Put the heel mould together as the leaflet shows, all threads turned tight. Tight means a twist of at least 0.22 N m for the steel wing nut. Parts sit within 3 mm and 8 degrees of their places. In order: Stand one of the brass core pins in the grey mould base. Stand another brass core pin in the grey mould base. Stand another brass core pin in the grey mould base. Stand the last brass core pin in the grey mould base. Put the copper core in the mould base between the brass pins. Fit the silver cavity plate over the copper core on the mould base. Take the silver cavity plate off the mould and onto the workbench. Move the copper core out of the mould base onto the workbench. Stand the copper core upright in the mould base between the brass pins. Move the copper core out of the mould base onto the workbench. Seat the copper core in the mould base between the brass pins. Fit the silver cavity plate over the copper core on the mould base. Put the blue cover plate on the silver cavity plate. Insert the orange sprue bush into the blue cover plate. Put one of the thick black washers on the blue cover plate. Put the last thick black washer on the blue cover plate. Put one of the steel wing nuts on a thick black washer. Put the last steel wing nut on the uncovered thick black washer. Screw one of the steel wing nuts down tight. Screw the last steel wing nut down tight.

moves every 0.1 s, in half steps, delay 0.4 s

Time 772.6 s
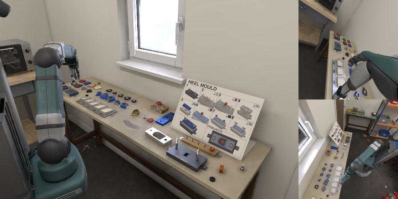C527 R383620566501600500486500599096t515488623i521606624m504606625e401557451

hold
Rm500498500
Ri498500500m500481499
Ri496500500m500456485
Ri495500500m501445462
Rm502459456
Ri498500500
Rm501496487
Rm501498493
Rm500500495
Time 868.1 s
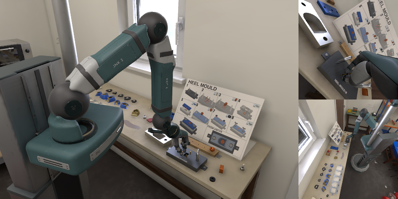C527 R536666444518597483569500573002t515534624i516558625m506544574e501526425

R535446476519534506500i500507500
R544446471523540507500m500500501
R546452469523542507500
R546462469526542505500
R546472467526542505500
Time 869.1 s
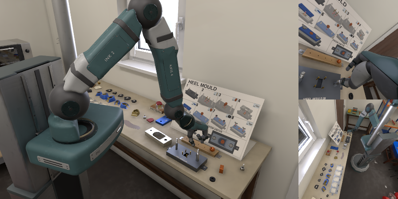C527 R550647436507600505595491531016t515525624i515569626m507544574e496513412

R546528465528540501500
R546538465530540499500
R544546465528538499500
R536544470524530501500
R527534477518522500500
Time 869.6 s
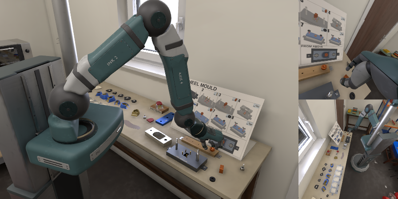C527 R563648429510595528599493490016t515525624i515569626m507544574e502517406

R514518485510512499500
hold
hold
R500500498500500500500
R500502498
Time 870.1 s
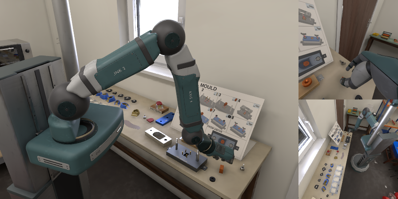C527 R574659422521586546591500459016t515525624i515569626m507544574e511530403

R500512500
R500526500498498500500
R500532500
R500532500
R500532498498500502500
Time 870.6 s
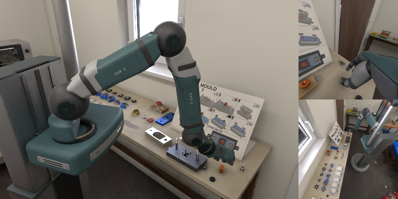C527 R574660421522586547590500457016t515525624i515569626m507544574e512531402

R500528498
R500516500
R498506500500500500500
hold
Rt500504500i500494499
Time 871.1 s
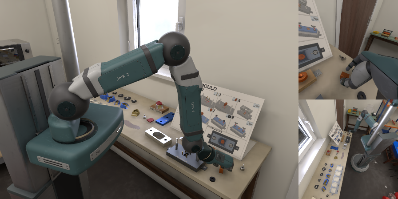C527 R574668421521587546591500458016t515525624i515569626m507544574e515538403

hold
Rt500504500i500494500
R500498500t500504500i500496500
Ri500496500
Rt500503500i500495500
Rt500504500
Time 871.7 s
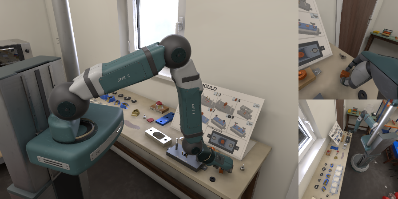C527 R574670421521587546591500458011t515528624i515565625m507544574e516540403

Rt500504500i500501500
Rt500502499i500498499m500500499
Rm500500498
Rt500502499i501495499m500500497
Rm500500497
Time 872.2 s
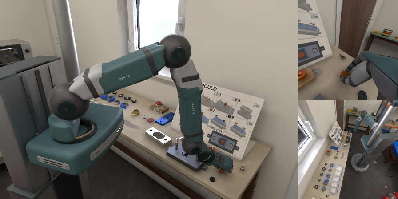C527 R574670421521587546591500458005t515532624i516559626m507544574e516540403

hold
hold
R500502500
R500504500
R498504498507506495500
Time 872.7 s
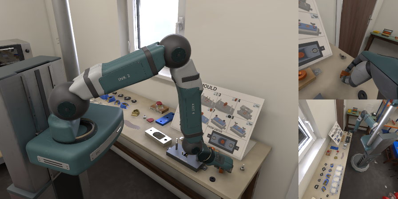C527 R574670421521587546591500458004t515532624i516559625m507544572e516540403

R496504498515514492500
R496504498519516490500
R496504498519516490500
R496504498519514488500
R496504498517512488500i500498500
